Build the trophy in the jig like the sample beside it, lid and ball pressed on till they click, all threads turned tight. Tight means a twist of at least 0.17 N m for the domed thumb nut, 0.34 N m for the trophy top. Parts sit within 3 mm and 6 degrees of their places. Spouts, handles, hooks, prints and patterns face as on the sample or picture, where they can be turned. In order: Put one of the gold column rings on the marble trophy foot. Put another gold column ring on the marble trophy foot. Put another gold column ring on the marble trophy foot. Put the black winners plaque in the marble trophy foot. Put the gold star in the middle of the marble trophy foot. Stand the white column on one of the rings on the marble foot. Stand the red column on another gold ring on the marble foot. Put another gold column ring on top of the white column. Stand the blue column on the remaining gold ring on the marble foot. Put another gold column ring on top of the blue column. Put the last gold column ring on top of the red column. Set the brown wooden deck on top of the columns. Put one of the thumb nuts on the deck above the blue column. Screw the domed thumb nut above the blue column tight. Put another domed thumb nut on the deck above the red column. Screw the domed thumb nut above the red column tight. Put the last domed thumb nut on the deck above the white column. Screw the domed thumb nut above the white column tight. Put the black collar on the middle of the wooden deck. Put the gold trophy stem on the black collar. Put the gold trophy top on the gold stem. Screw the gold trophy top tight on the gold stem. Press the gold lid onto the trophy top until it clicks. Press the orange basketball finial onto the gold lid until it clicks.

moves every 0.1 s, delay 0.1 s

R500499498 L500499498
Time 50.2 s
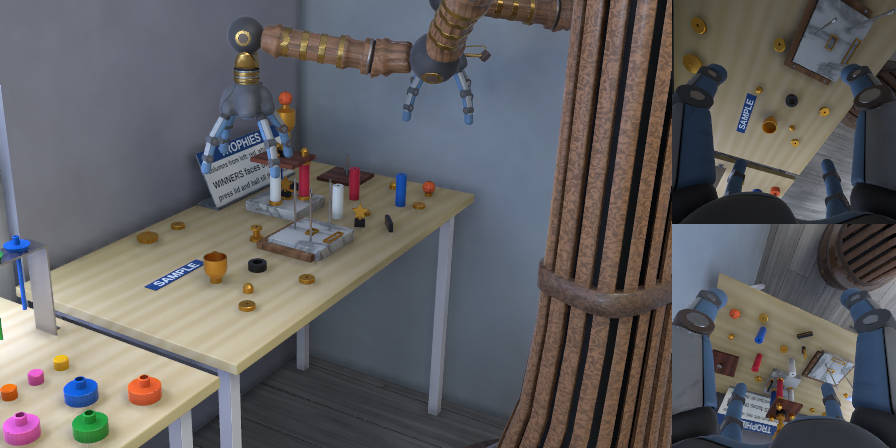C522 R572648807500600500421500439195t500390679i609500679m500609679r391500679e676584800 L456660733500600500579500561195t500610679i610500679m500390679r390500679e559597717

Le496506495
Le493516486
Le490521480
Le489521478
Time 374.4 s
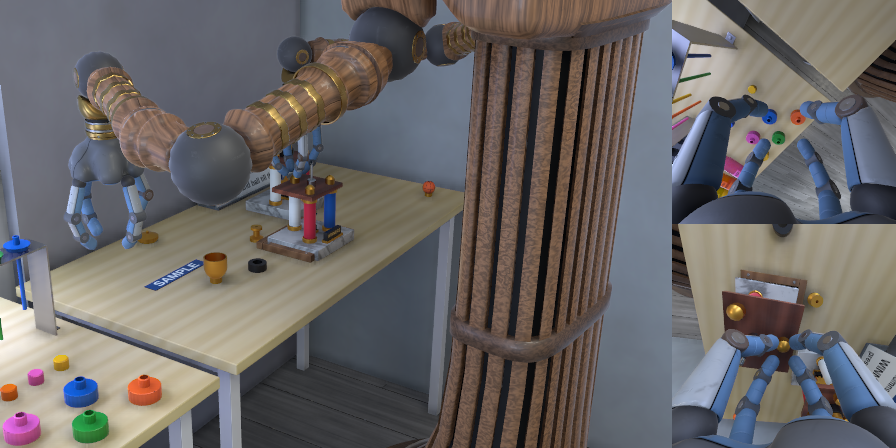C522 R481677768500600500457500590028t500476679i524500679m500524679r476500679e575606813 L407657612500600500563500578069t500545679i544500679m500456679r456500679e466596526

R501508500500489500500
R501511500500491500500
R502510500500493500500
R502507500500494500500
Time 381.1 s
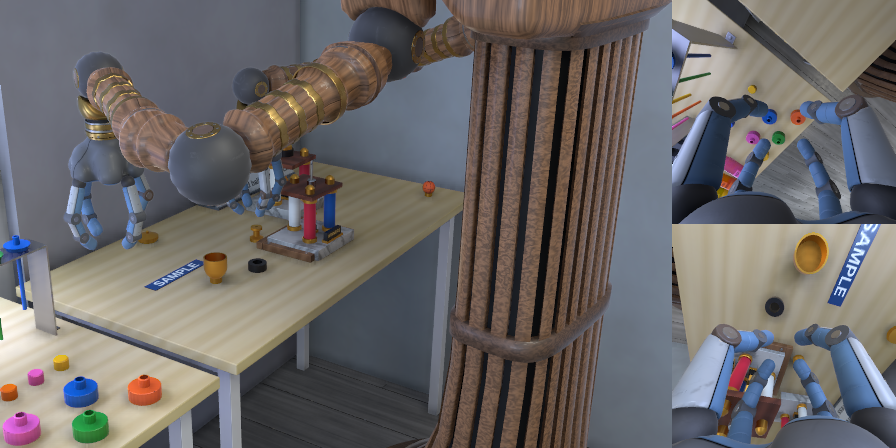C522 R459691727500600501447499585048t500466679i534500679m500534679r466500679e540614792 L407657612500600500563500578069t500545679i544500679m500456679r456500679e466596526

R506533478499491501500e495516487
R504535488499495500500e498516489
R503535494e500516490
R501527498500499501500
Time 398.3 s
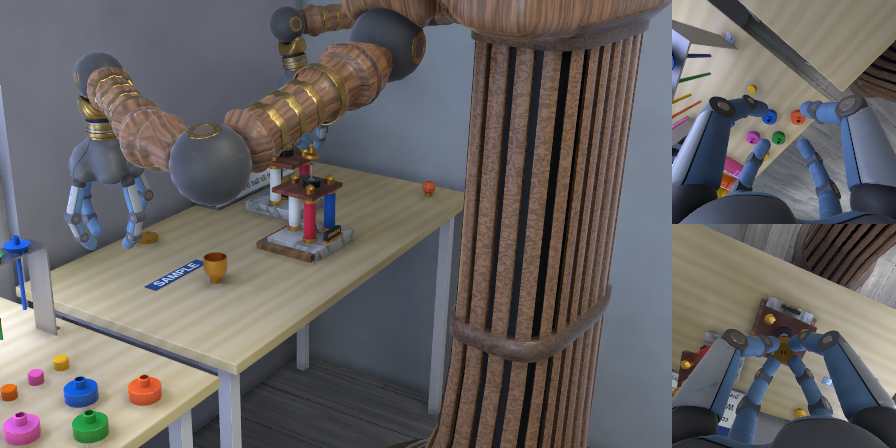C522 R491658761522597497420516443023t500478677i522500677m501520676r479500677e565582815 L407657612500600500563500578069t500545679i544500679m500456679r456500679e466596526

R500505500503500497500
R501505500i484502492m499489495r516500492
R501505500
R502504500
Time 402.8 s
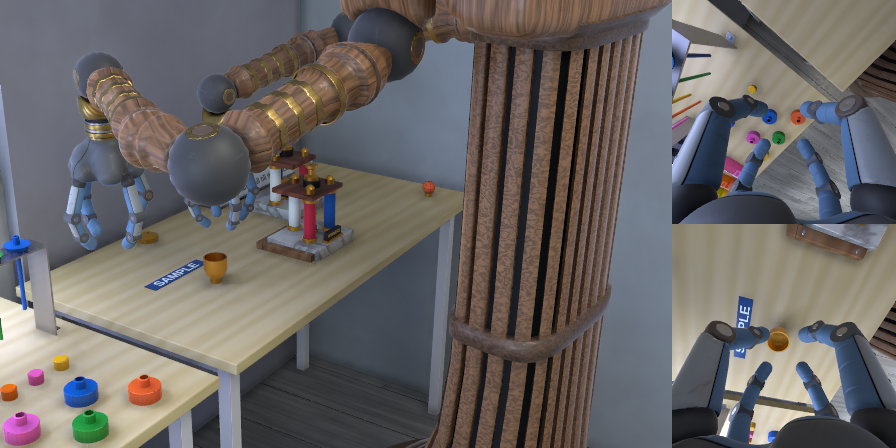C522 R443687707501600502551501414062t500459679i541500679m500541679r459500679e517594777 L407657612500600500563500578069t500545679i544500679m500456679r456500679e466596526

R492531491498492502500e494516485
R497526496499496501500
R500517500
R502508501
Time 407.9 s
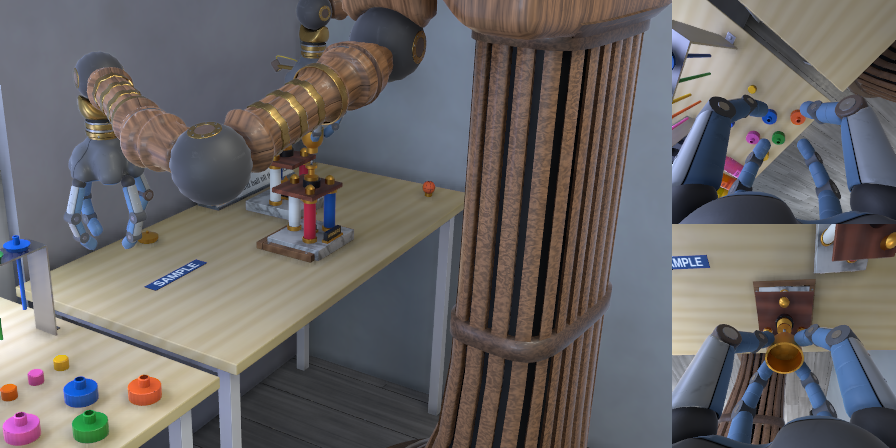C522 R492652760499600499598501521047t500468678i533500678m500534678r467501678e578565819 L407657612500600500563500578069t500545679i544500679m500456679r456500679e466596526

hold
R502500500
hold
hold
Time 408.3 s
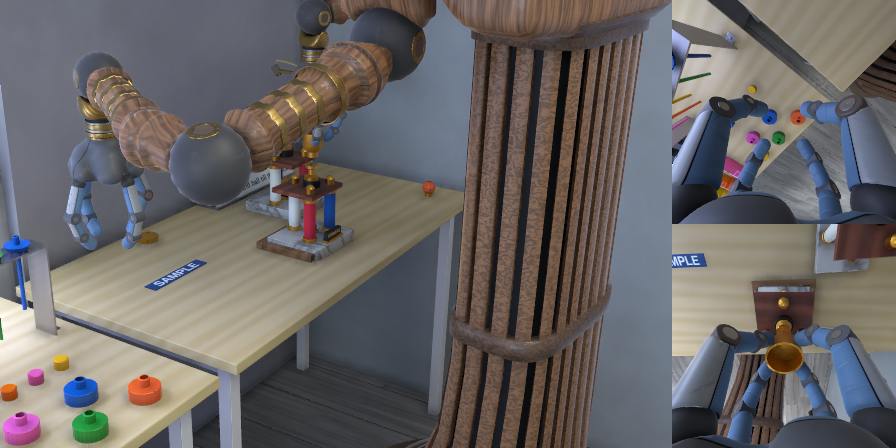C522 R492653760500600500598501521047t500468678i533500678m500534678r467501678e577566819 L407657612500600500563500578069t500545679i544500679m500456679r456500679e466596526

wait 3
R501501500
R500503500
R499504500
R500505500
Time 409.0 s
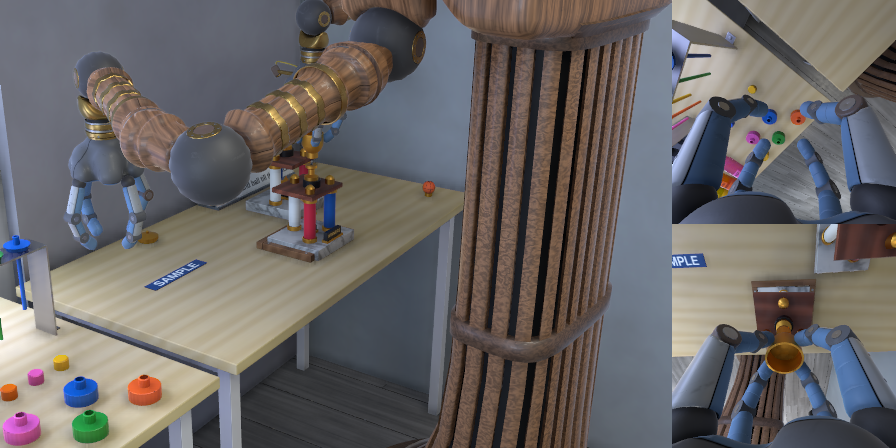C522 R492654760500600500598500521047t500468678i533500678m500534678r467501678e577567819 L407657612500600500563500578069t500545679i544500679m500456679r456500679e466596526

R501505500
R501505500
R501505500
R501505500
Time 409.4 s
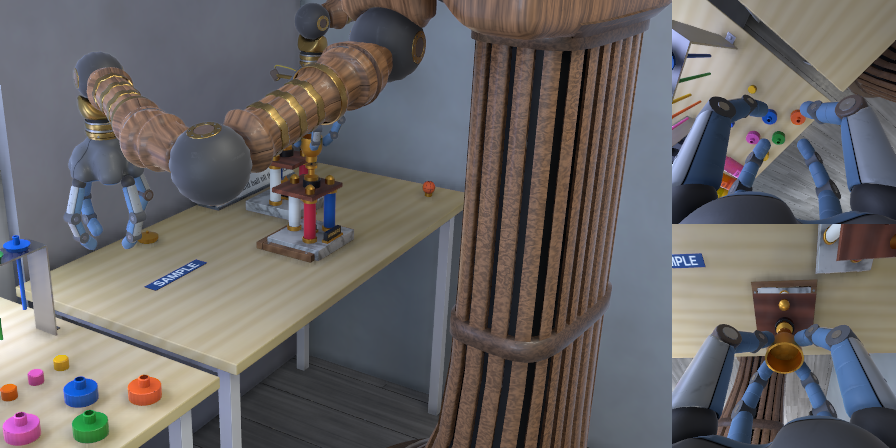C522 R491657760500600500598500521047t500468678i533500678m500534678r467501678e576568819 L407657612500600500563500578069t500545679i544500679m500456679r456500679e466596526

R501505500
R501503500
R501502500500500500500t500514494i480500491m500478489
hold
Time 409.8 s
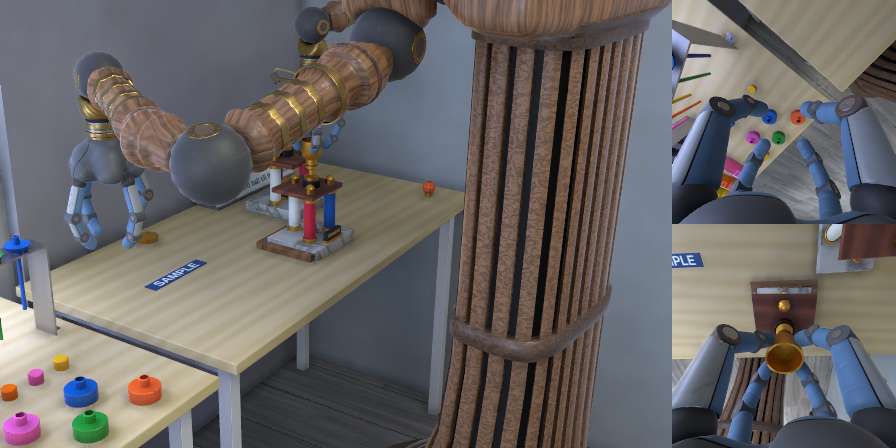C522 R491658760500600500598500521046t500468678i533500678m500534678r467501678e576569819 L407657612500600500563500578069t500545679i544500679m500456679r456500679e466596526

hold
R501502501500515500500e497499499
R501502500500531500500m500479490r520500491
R501502500500540500500
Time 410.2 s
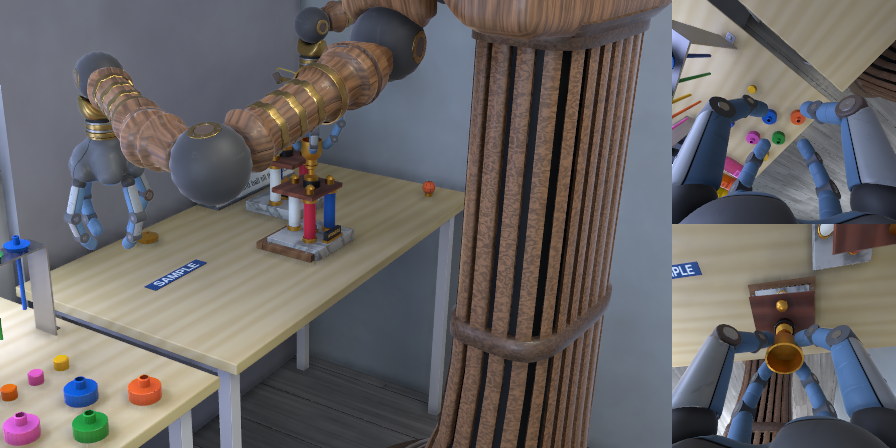C522 R491658760500600500600500499046t500468678i534501678m500534678r467501678e576569819 L407657612500600500563500578069t500545679i544500679m500456679r456500679e466596526

R501502500500545500500t500513495i481500492m500479491r519500492e499506500
R501502500500548500500
R501502500500549500500
R501502500500548500500e499506500
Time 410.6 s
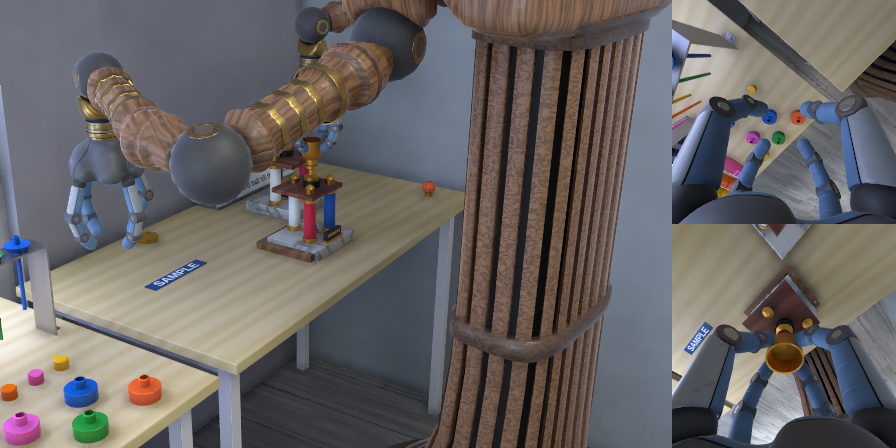C522 R491658761500600500576500435047t500468678i534501678m500534678r467501678e576572819 L407657612500600500563500578069t500545679i544500679m500456679r456500679e466596526

R501502500500548500500t500512494i482500492m499480491r517499492
R501502500500548500500m499481491e499505500
R501502500500548500500t500511495i483500493m499481492r516499493
R501502500500548500500t500512495i482500492m499480491r517499492
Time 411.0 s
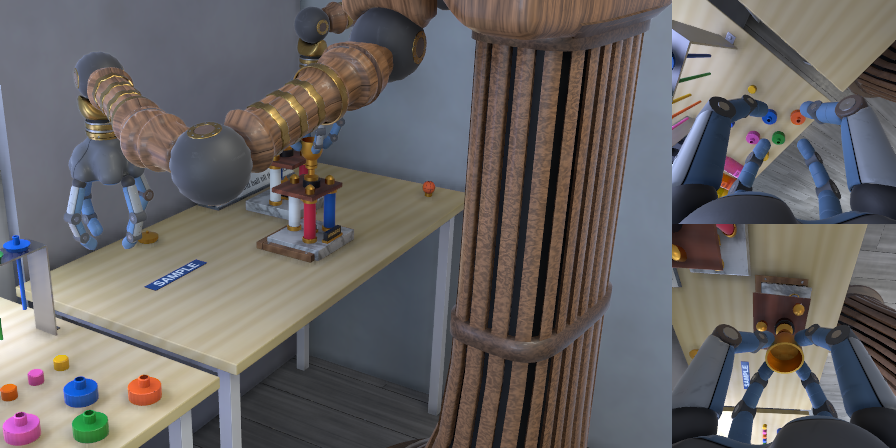C522 R491658761500600500514500401047t500467678i534500678m500534678r467501678e576573819 L407657612500600500563500578069t500545679i544500679m500456679r456500679e466596526

R501502500500548501500r518499492e501509500
R501502500500548501500
R501502500499549500500e498506499
R501502500499549500500
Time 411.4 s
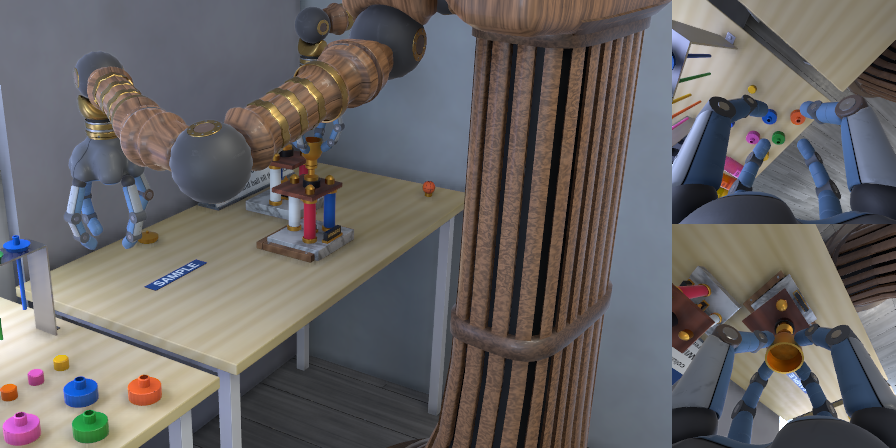C522 R491658761500600500445500417047t500467678i534500678m500534678r467500678e577576819 L407657612500600500563500578069t500545679i544500679m500456679r456500679e466596526

R501501499500548501500
R501502500500548501500e500510499
R500502500499548501500
R500502500499548500500e499509499
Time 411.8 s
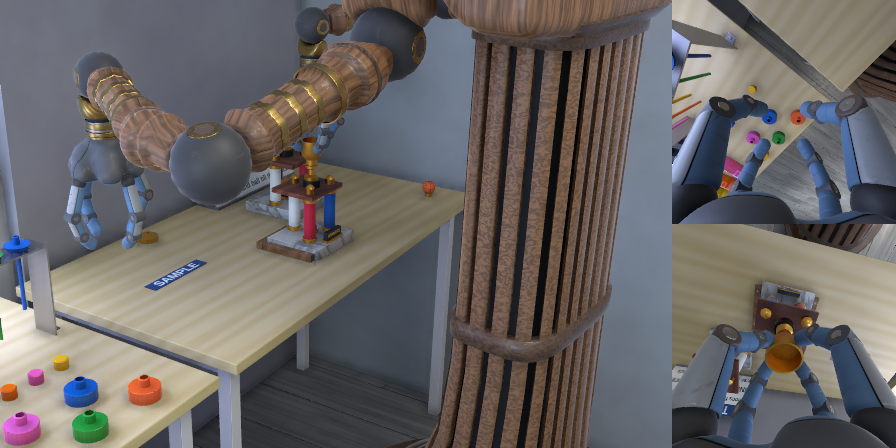C522 R491658761500600500403500474047t500467679i534500678m500533678r467500678e577579819 L407657612500600500563500578069t500545679i544500679m500456679r456500679e466596526

R500501500500548500500
R500501500500548501500
R501502500500548501500e501511499
R502502500500548501500
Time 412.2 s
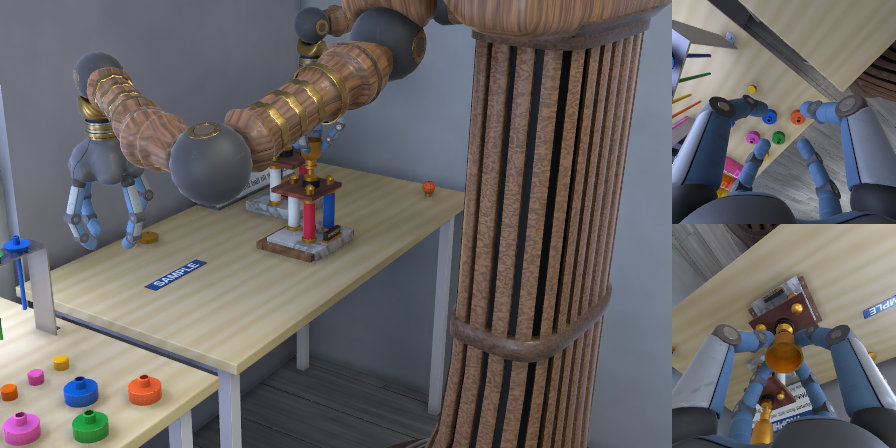C522 R491658761500600500407500536047t500467679i534500678m500533678r467500678e577582819 L407657612500600500563500578069t500545679i544500679m500456679r456500679e466596526

R501501500500548501500t500514494i482501492r518501492e500509499
R501501500500549501500
R501501500500549501500e501511499
R501501500500548501500
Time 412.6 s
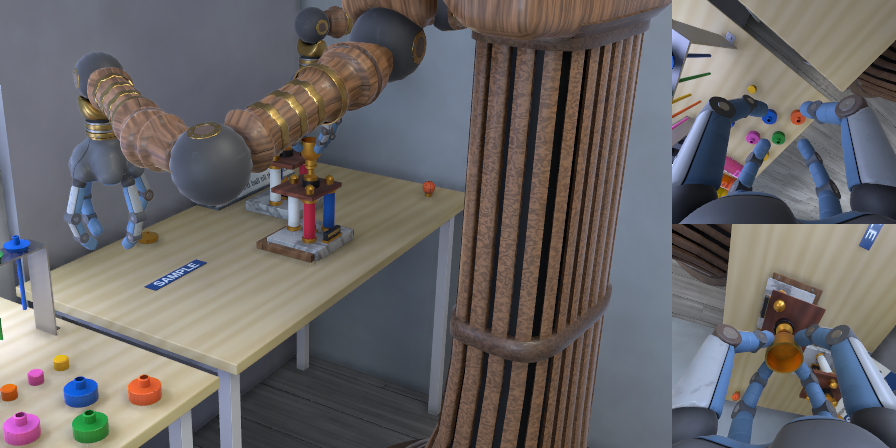C522 R491658760500600500463500593047t500467679i534500678m500533678r467500678e578587818 L407657612500600500563500578069t500545679i544500679m500456679r456500679e466596526

R501501500500548500500e499511498
R501501500500548500500
R501501500500546501500e500511498
R501501500500541501500
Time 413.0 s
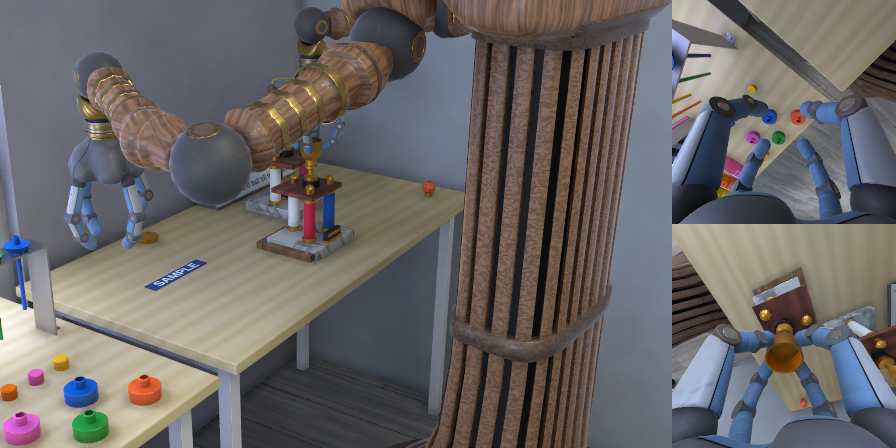C522 R491658760500600500532500595047t500467678i534500678m500534678r467501678e579592818 L407657612500600500563500578069t500545679i544500679m500456679r456500679e466596526

R501501500501530500500
R501501500501515500500
hold
hold
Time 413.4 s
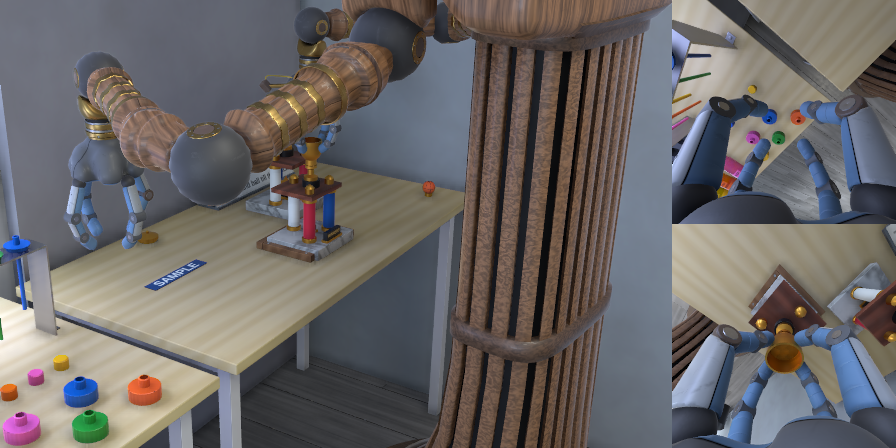C522 R491658760500600500557500582047t500467678i534501678m500534678r467501678e578594817 L407657612500600500563500578069t500545679i544500679m500456679r456500679e466596526

R501499500
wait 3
R502501501500501500500t500511495i484500493m500482492r516500493
R502502501500502500500t500505498i493500497m500492497r507500497
R501502501500503500500t500499500i500501500m500501500r500500501
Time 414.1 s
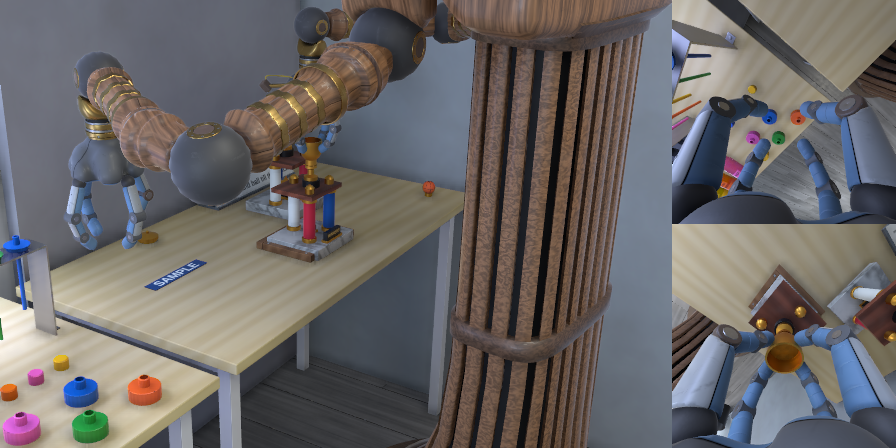C522 R491658760500600500557500582047t500467678i534500678m500534678r467501678e579594817 L407657612500600500563500578069t500545679i544500679m500456679r456500679e466596526

R501502500500500500500i501500500r499500500
R502502500500486500500t500499500i502500500m500501500r499500500
R502502501500470500500t500498500i502500500m500502500r498500500e499493501
R502501500500460500500t500497500i502500500m500502500r498500500
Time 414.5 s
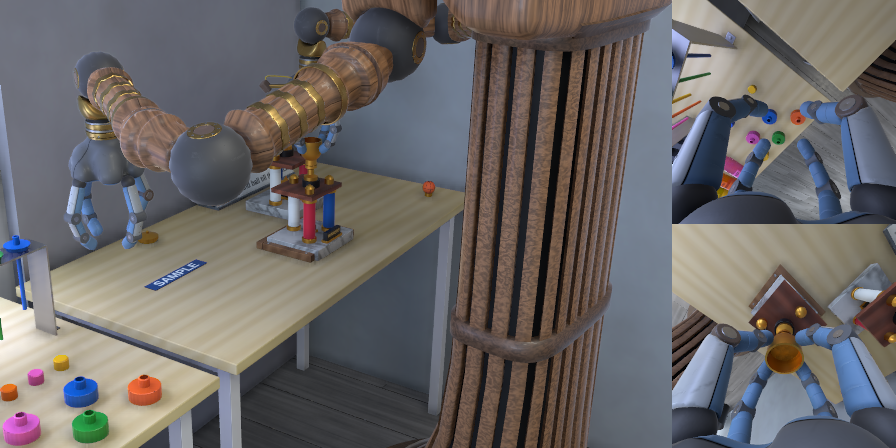C522 R491659760500600500552500586051t500466679i536501678m500536678r465500679e578594817 L407657612500600500563500578069t500545679i544500679m500456679r456500679e466596526

R502500500500455501500e498489501
R502499500500452501500i500500499m500500499
R501498501500452500500t500499500i500499500m500501500r499500500e496487501
R501499500500453500500t500499500i501499501r498500500
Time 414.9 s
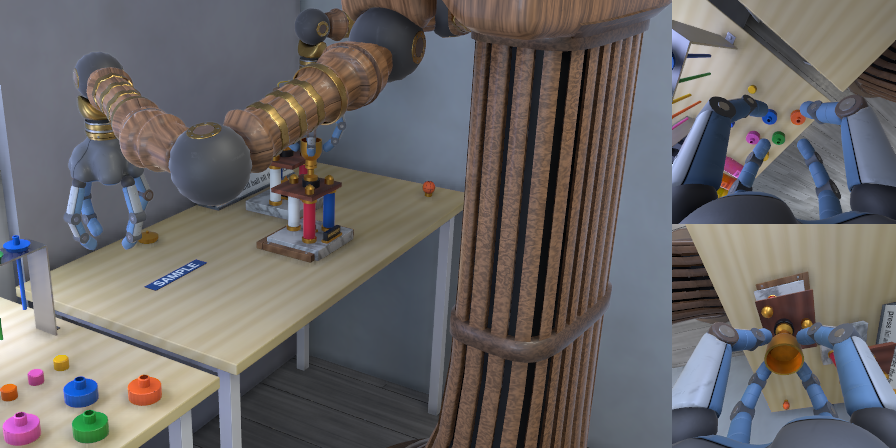C522 R491659760500600500479500598055t500463679i537501678m500537678r463500679e578588818 L407657612500600500563500578069t500545679i544500679m500456679r456500679e466596526

R501500500500453500500t500499500
R502500500500453500500i501500501e499492501
R502499500500452500500m500501501
R501499500500452500500e496490500
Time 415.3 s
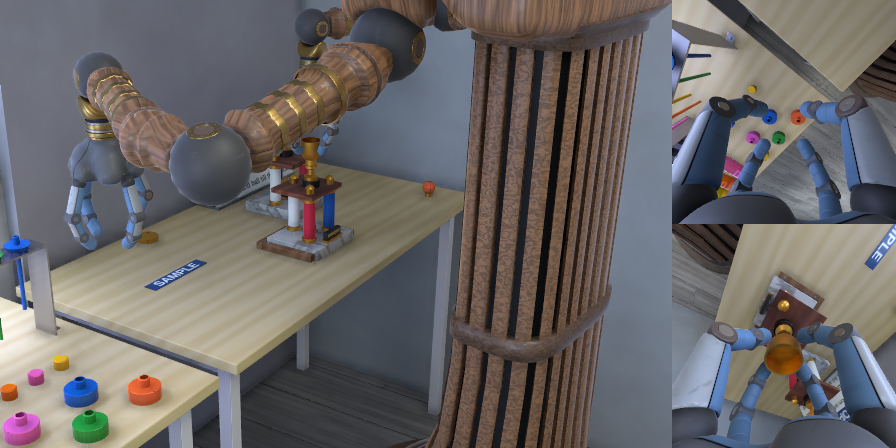C522 R491659760500600500420500560057t500462679i538500679m500538678r461500679e578584819 L407657612500600500563500578069t500545679i544500679m500456679r456500679e466596526

R501500500500453500500
R502500500500453500500e497490500
R502499500500453500500
R501499500500453500500
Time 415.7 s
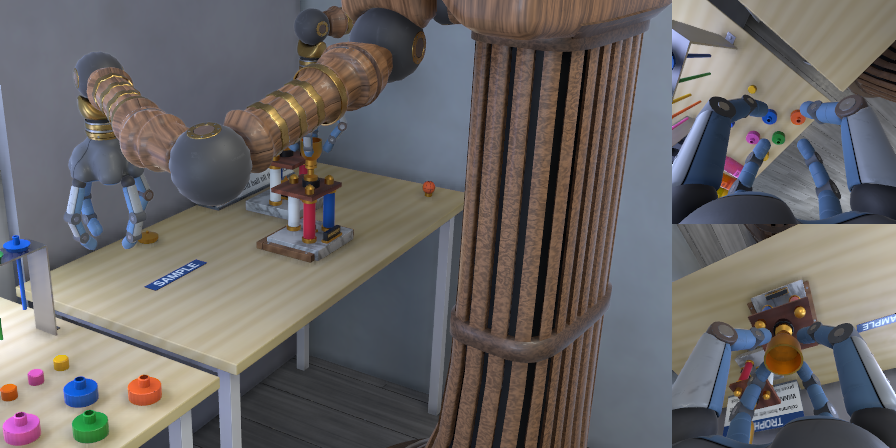C522 R491659760500600500400500491058t500462679i539500679m500539679r461500679e577580819 L407657612500600500563500578069t500545679i544500679m500456679r456500679e466596526

R501500500500452500500e497492500
R502499501500452500500
R502499501500453500500
R501500500500453500500e498495500
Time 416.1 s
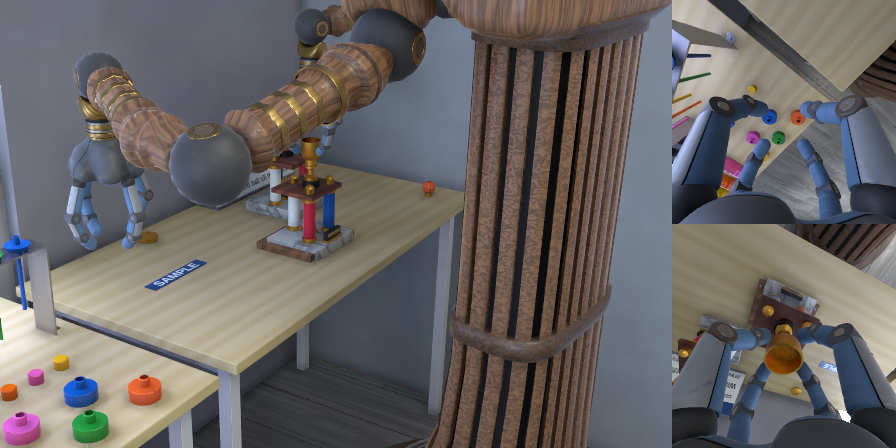C522 R491659760500600500431500427058t500462679i539500679m500539679r461500679e577577819 L407657612500600500563500578069t500545679i544500679m500456679r456500679e466596526

R501500500500453500500
R502499500500453500500e498492500
R502499500500452501500
R501499500500452501500
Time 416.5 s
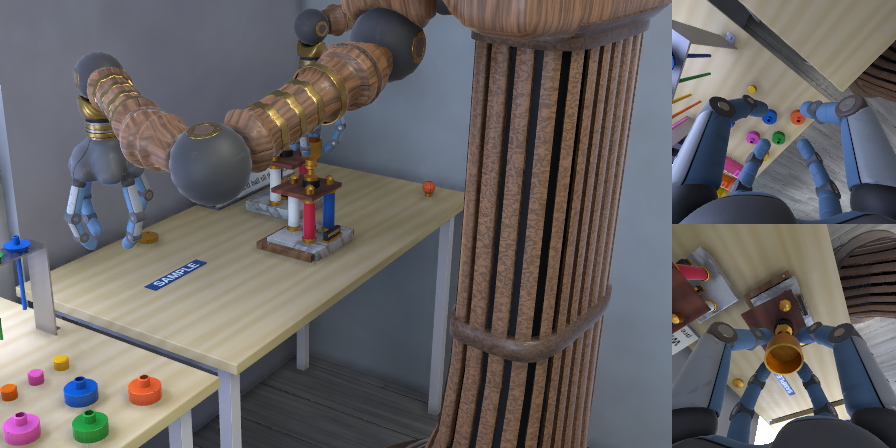C522 R491659760500600500496500400058t500462679i539500679m500539679r461500679e577574819 L407657612500600500563500578069t500545679i544500679m500456679r456500679e466596526

R502499500500453500500e496493499
R502499500501453500500
R501499500500453500500
R501500500500453500500e498497500
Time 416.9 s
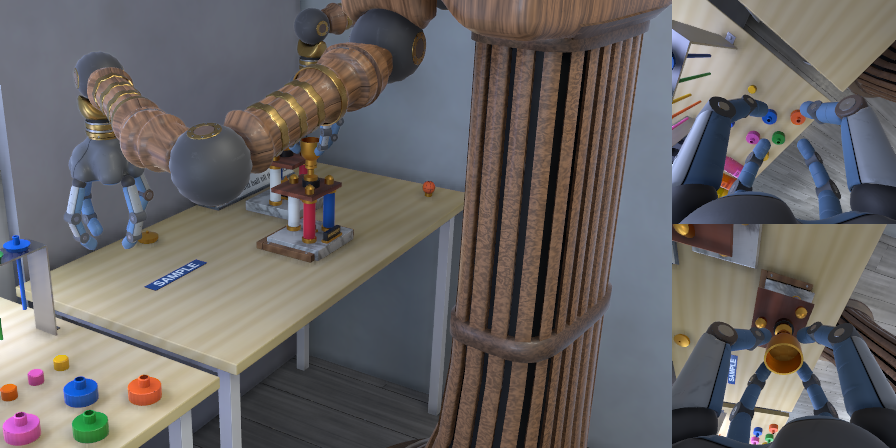C522 R491659760500600500564500423058t500462679i539500679m500539679r461500679e576572819 L407657612500600500563500578069t500545679i544500679m500456679r456500679e466596526

R501500501500452500500
R502499500500452501500e498493499
R502499500500453501500
R502499500500454500500
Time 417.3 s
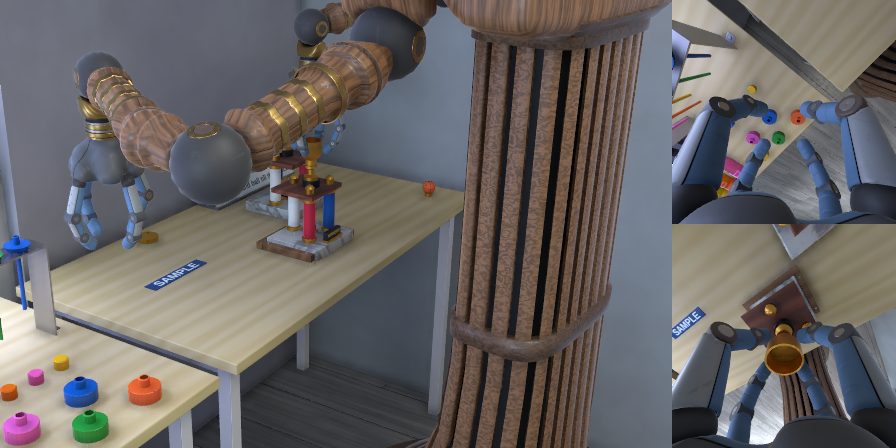C522 R491659760500600500599500484058t500462679i539500679m500539679r461500679e576569819 L407657612500600500563500578069t500545679i544500679m500456679r456500679e466596526

R501500500500458500500e497498499
R501500500500466500500
R501499500500482500500
hold
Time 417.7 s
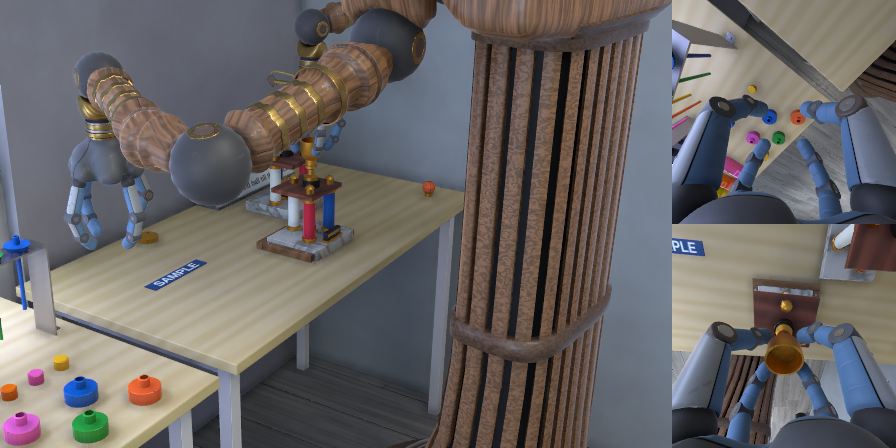C522 R491659760500600500592500540058t500462679i539500679m500539679r461500679e575569819 L407657612500600500563500578069t500545679i544500679m500456679r456500679e466596526

hold
Rt500501500i498500500m500498500r501500500
R502500500500502500500t500505500i495500500m500494500r505500500
R502499500500503500500i494500500
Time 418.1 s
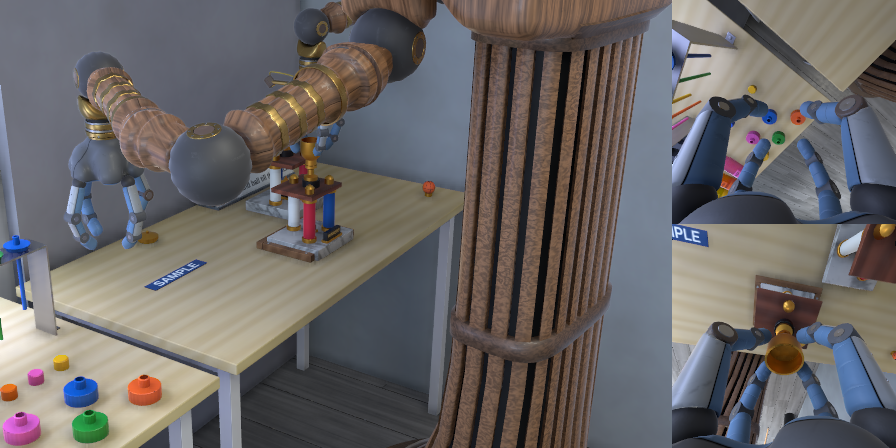C522 R491659760500600500591500540056t500462679i538500679m500538679r462500679e575569819 L407657612500600500563500578069t500545679i544500679m500456679r456500679e466596526

Rt500505500m500495500r505500500
R502499500500502500500t500502499i495500498m500495498r504500499
R502500500500505501500t500507496i487500494m500487494r511500495
R501500500500517501500t500512493i480500490m500481490r518500491e499500500
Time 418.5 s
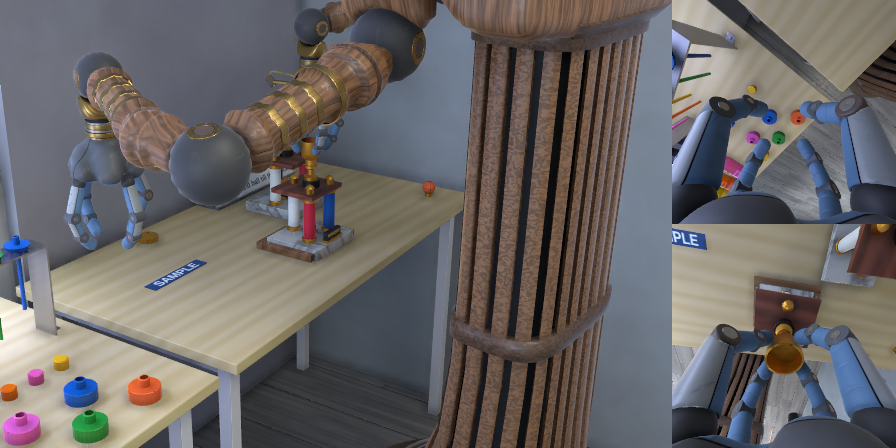C522 R491659760500600500594500535048t500466679i534500679m500534679r466500679e576569819 L407657612500600500563500578069t500545679i544500679m500456679r456500679e466596526

R501499500500530500500t500513494m500481491
R501499500500540500500i480501490m500481491
R501498500500545500500r518500492e500505500
R501498500500547500500
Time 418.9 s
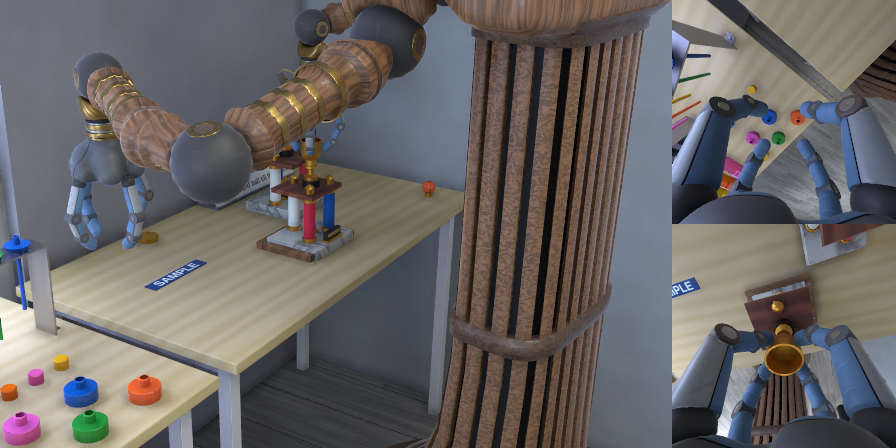C522 R491659760500600500598500480047t500467678i533500678m500533678r467500678e576570819 L407657612500600500563500578069t500545679i544500679m500456679r456500679e466596526

R501498500500547500500r518499492e499504500
R502498500500547501500
R502498500500547501500e500503500
R501498500500546500500
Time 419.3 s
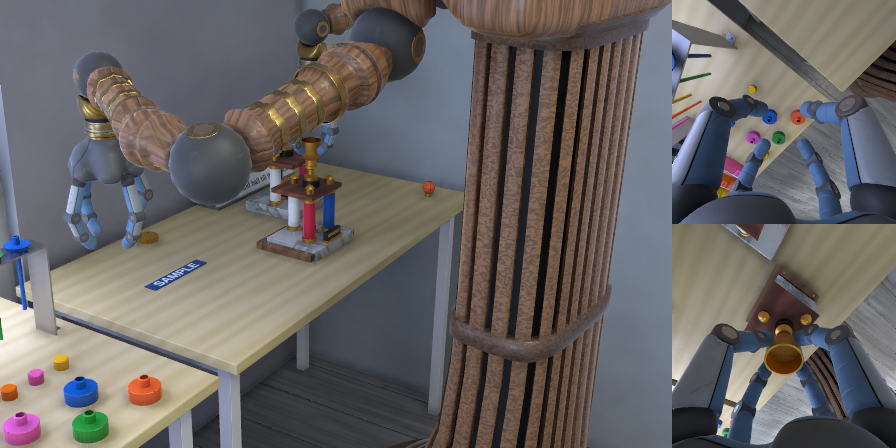C522 R491659760499600500561500421047t500466678i533500678m500533678r467500678e576572819 L407657612500600500563500578069t500545679i544500679m500456679r456500679e466596526

R501498500500546500500
R501498500500547500500e499504500
R502498500500547500500
R502498500500547500500
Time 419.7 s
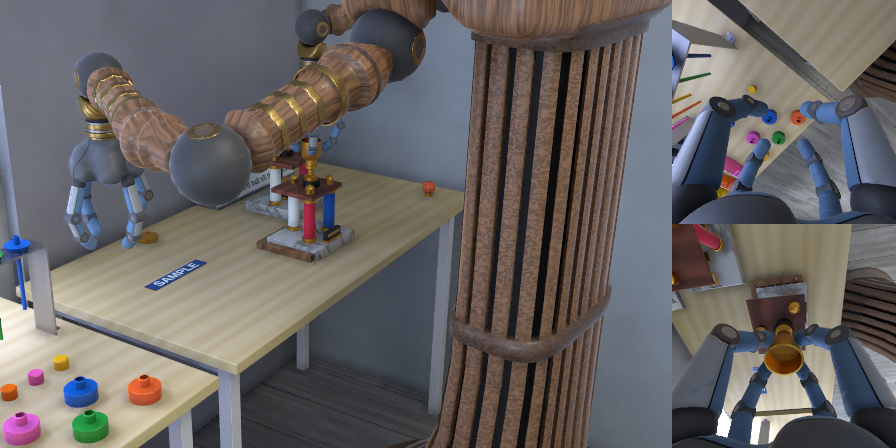C522 R491659760500600500495500400047t500466678i533500678m500533678r467500678e576574819 L407657612500600500563500578069t500545679i544500679m500456679r456500679e466597526

R502498500500547500500e500506500
R502498500500547500500
R502498500500547500500
R502498500500547501500e501505500
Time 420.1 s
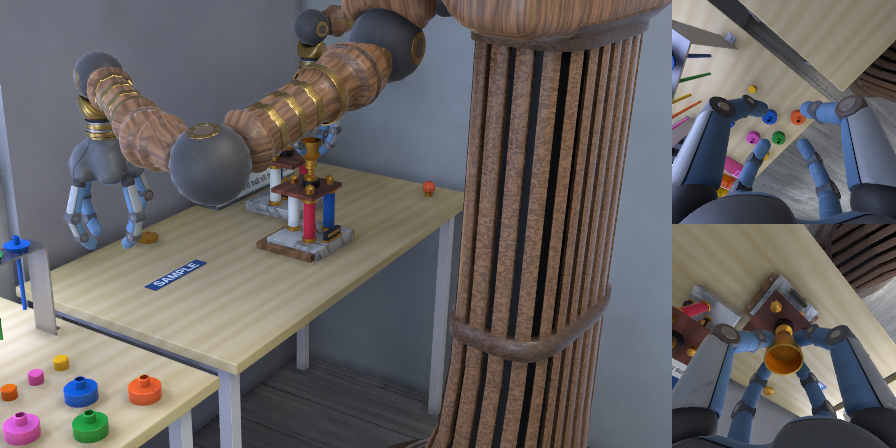C522 R491659760500600500430500428047t500466678i533500678m499533678r467500678e577578819 L407657612500600500563500578069t500545679i544500679m500456679r456500679e466596526

R501498500500546501500
R501498500500546500500
R502498500499547500500e499507499
R502498500500547500500
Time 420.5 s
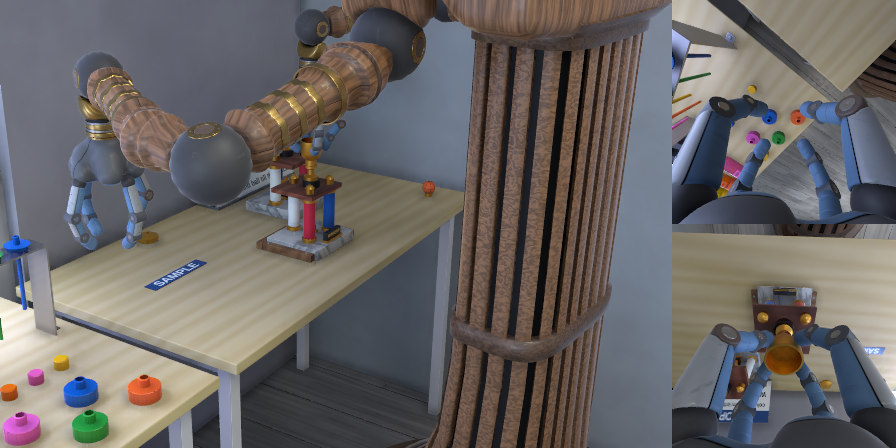C522 R491659760500600500400500491047t500467678i533500678m499533678r467500678e577581819 L407657612500600500563500578069t500545679i544500679m500456679r456500679e466596526

R502498500500547500500
R501498500500547501500e500508499
R502498500500547501500
R502498500500546500500e499507499
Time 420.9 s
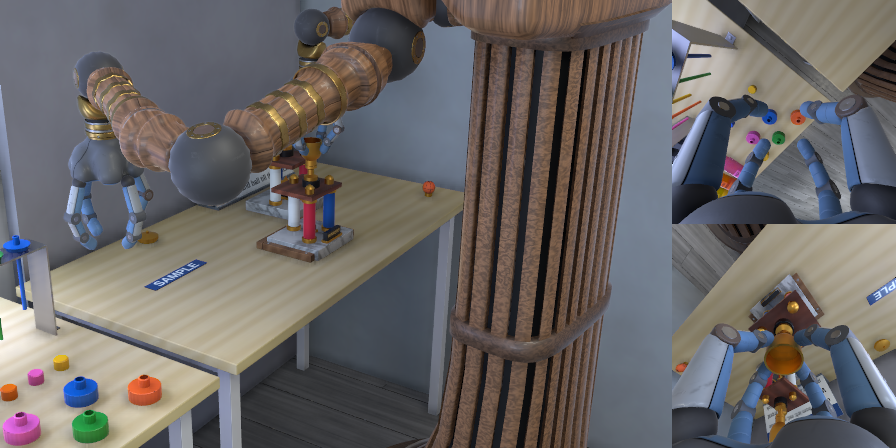C522 R491659761500600500414500551047t500467678i533500678m499533678r467500678e578583819 L407657612500600500563500578069t500545679i544500679m500456679r456500679e466596526

R501498500500546500500
R501498500500547501500
R502498500500547501500e501509499
R502498500500547500500
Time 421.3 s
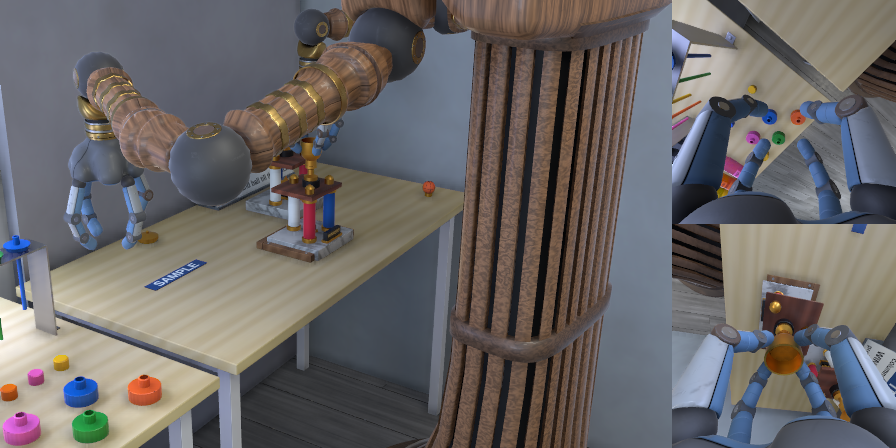C522 R491659761500600500477500597047t500467678i533500678m500533678r467500678e578589818 L407657612500600500563500578069t500545679i544500679m500456679r456500679e466596526

R501498500500547500500e500509499
R501498500500545501500
R501498500500541501500e500510498
R501498500500534500500
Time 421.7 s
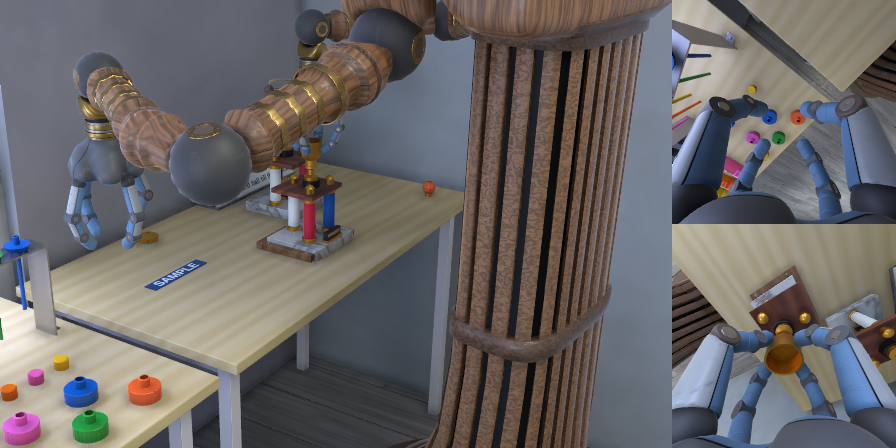C522 R491659761500600500543500590047t500467678i533500678m499533678r467500678e579593818 L407657612500600500563500578069t500545679i544500679m500456679r456500679e466596526

R501498500500518500500
R501498500500505500500
hold
hold
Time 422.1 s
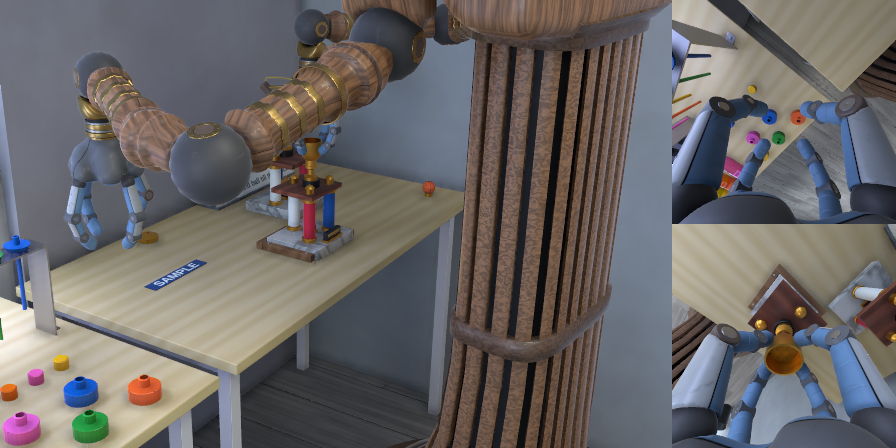C522 R491659761500600500557500582047t500467678i533500678m499533678r467500678e579595817 L407657612500600500563500578069t500545679i544500679m500456679r456500679e466596526

R502498500500501501500t500508497i487500495m501488495r512500495
R502498500500502501500t500502499i497500499m500497499r503500499
R501498500500502500500t500499500i501500500m500501500r499500500
R501499500501499500500t500499500m500501500r499500500
R501499500501486500500t500498500i501500500m500501500r498500500e497493501
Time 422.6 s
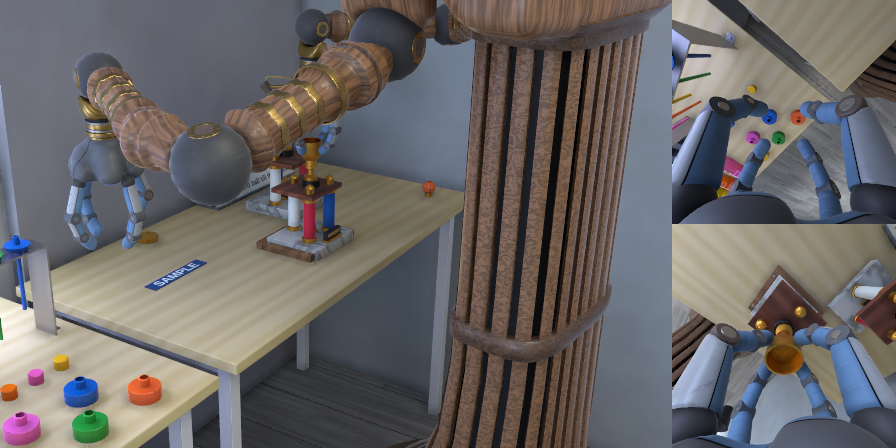C522 R491659761500600500559500581050t500465678i535500679m499535679r465500679e579595817 L407657612500600500563500578069t500545679i544500679m500456679r456500679e466596526

R502499500500470500500i502500500m500501500
R502499500500460500500i502500499m500501499e499490502
R502500500500455500500i501500499m500501499r499500499
R501500500500453500500i501500500e499489502
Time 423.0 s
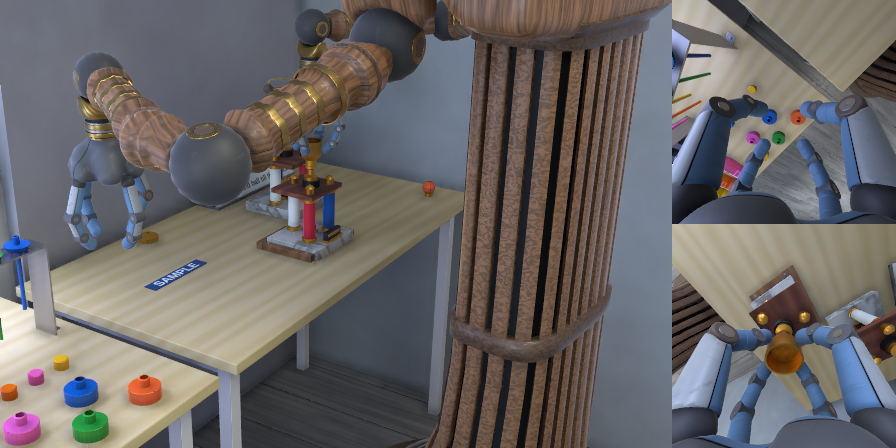C522 R491659760500600501515499599053t500463678i537500678m499536678r463500679e578590818 L407657612500600500563500578069t500545679i544500679m500456679r456500679e466596526

R501499500500452500500t500499500m500502500r499500500
R502499500500452500500i501500501r499500501e498489501
R502500500500453500500m501501501r499500501
R501499500500453500500t500499500i501500500
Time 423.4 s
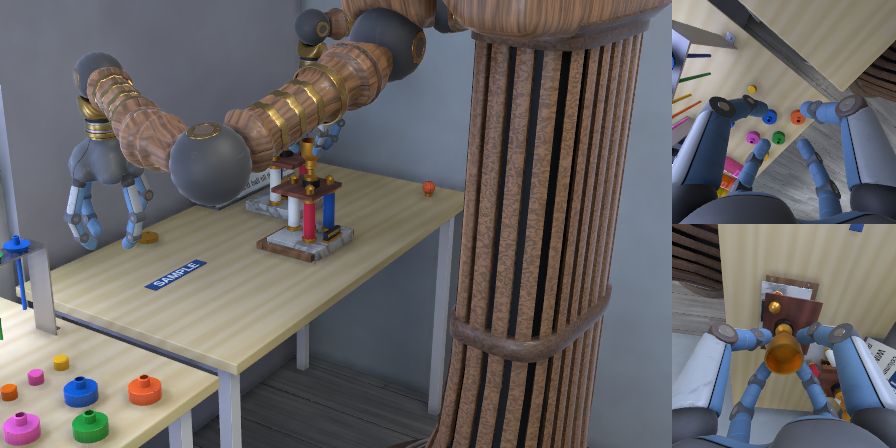C522 R491659760499600501446499584056t500463678i538500679m499538678r462500679e578586819 L407657612500600500563500578069t500545679i544500679m500456679r456500679e466596526

R501499500500452500500e496489500
R501499501500452500500
R502499501500453500500
R502500500500453499500e497494500
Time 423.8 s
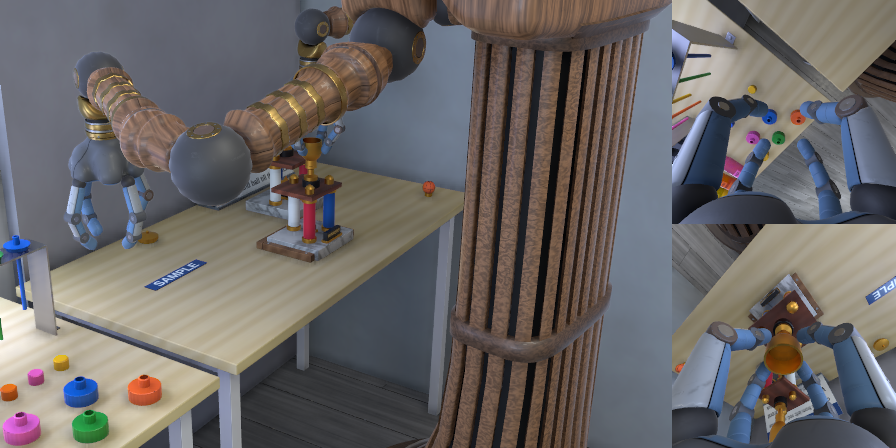C522 R491659760499600500404499527057t500462678i538500679m500538679r462500679e578582819 L407657612500600500563500578069t500545679i544500679m500456679r456500679e466596526

R502500500500453500500
R501499500500453500500e497491500
R501499500500453500500
R501499500500452500500m500501500e497491500
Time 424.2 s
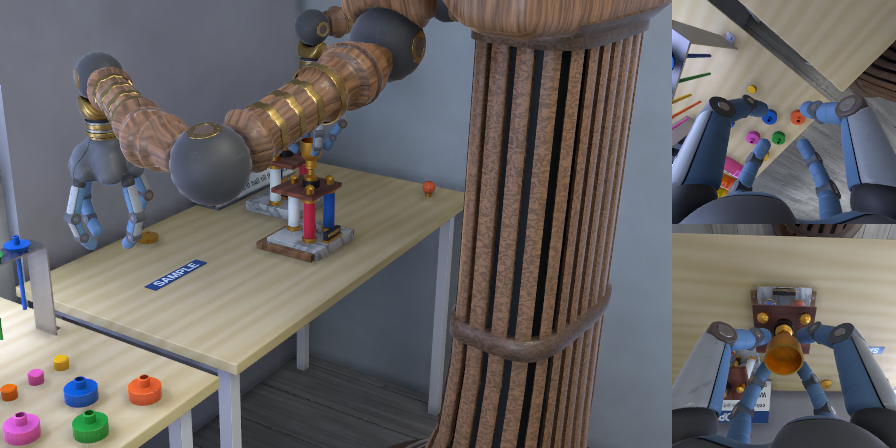C522 R491659760500600500410500457057t500462678i538500679m500538679r462500679e577579819 L407657612500600500563500578069t500545679i544500679m500456679r456500679e466596526

R502499500500452500500
R502499500500453500500
R502500500500453500500e498493500
R502500501500453500500
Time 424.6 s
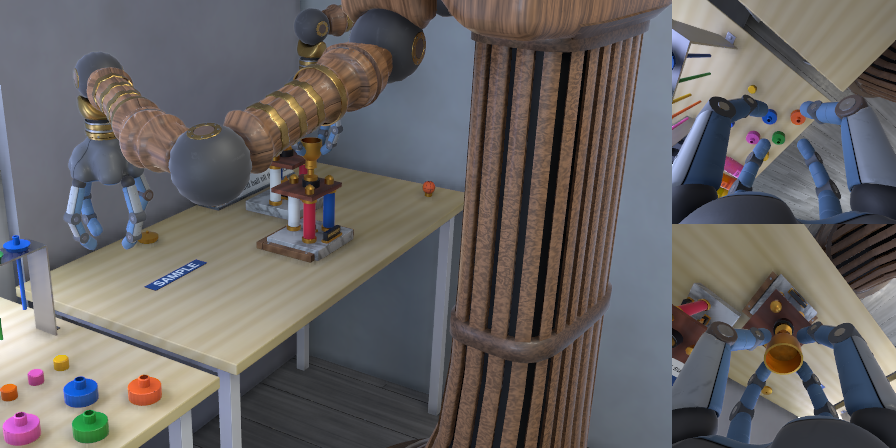C522 R491659760500600500461500408058t500462678i538500679m500539679r462500679e577575819 L407657612500600500563500578069t500545679i544500679m500456679r456500679e466596526

R501499500500453501500
R501499500500452501500e497493499
R502499500501452500500
R502499500501453500500
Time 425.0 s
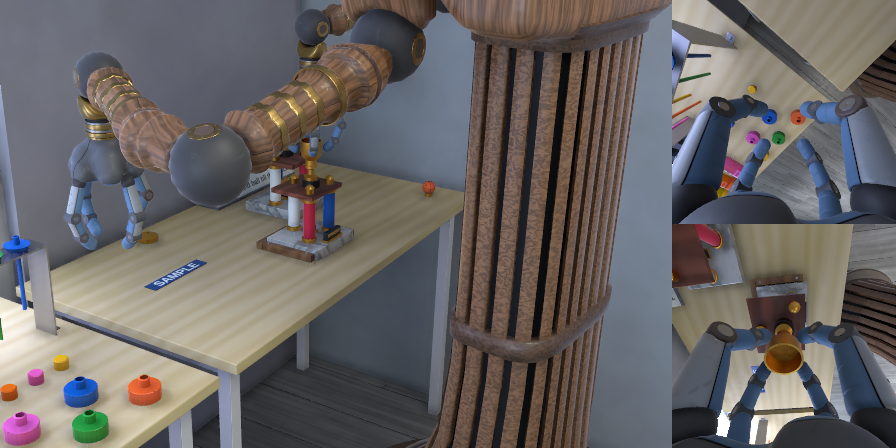C522 R491659761500600500532500405058t500462678i538500679m500539679r462500679e576572819 L407657612500600500563500578069t500545679i544500679m500456679r456500679e466596526

R501499500500453500500e498497500
R501499501500453500500
R501500501500453500500e497496499
R502500500500452500500
